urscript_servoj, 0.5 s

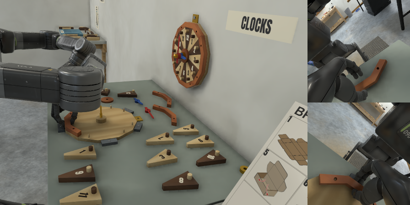R joints 93 31 -95 110 123 -93 -102, 295 -100 28, -1 0 -100, -100 -2 1, 15, tips 15 29 124, 23 59 125, 6 59 125, -10 43 56, -22 42 51. L joints 85 49 -83 115 119 -106 -107, 303 204 38, 0 0 -100, 100 3 0, 36, tips 15 -21 125, 24 -71 126, 6 -72 125, -10 -40 66, -22 -39 60. Torso joints 243. Base. Camera 276 -943 455, 36 85 -39, 93 -36 5
servoj([1.6299, 0.5427, -1.6566, 1.9278, 2.1522, -1.6284, -1.7856]) # right
rq_move(216) # right
set_thumb([0.015, 0.029, 0.124]) # right
set_index([0.023, 0.059, 0.125]) # right
set_middle([0.006, 0.059, 0.125]) # right
set_ring([-0.010, 0.043, 0.056]) # right
set_little([-0.022, 0.042, 0.051]) # right
servoj([1.4881, 0.8536, -1.4480, 1.9987, 2.0818, -1.8466, -1.8734]) # left
rq_move(160) # left
set_thumb([0.015, -0.021, 0.125]) # left
set_index([0.024, -0.071, 0.126]) # left
set_middle([0.006, -0.072, 0.125]) # left
set_ring([-0.010, -0.040, 0.066]) # left
set_little([-0.022, -0.039, 0.060]) # left
set_torso([0.243])
set_base([0.000, 0.000, 0.0000])

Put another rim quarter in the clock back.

servoj([1.6293, 0.5426, -1.6573, 1.9279, 2.1511, -1.6278, -1.7859]) # right
rq_move(254) # right
set_thumb([0.016, 0.043, 0.120]) # right
set_index([0.022, 0.054, 0.123]) # right
set_middle([0.005, 0.052, 0.122]) # right
set_little([-0.021, 0.041, 0.051]) # right
servoj([1.4454, 0.8499, -1.4644, 1.9901, 2.0290, -1.8214, -1.8980]) # left
rq_move(207) # left
set_thumb([0.015, -0.030, 0.125]) # left
set_index([0.024, -0.060, 0.126]) # left
set_middle([0.007, -0.062, 0.125]) # left
set_little([-0.021, -0.039, 0.060]) # left
set_base([0.000, 0.000, 0.0001])
